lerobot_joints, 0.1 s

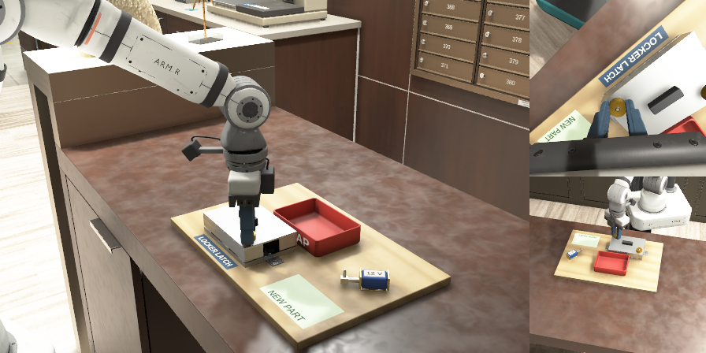R joints 39 15 107 0 58 -161, 427 -296 70, 0 0 -100, 85 53 0, 22. Torso joints 370. Camera -272 -832 560, 74 53 -40, 57 -82 -2
{"j1.pos": 38.9, "j2.pos": 14.7, "j3.pos": 107.5, "j4.pos": -0.1, "j5.pos": 57.9, "j6.pos": -160.8, "grip.pos": 20, "t1.pos": 370.2}

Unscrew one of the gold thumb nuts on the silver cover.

{"j1.pos": 38.8, "j2.pos": 15.0, "j3.pos": 107.0, "j4.pos": -0.2, "j5.pos": 58.6, "j6.pos": -166.8, "grip.pos": 30, "t1.pos": 370.2}
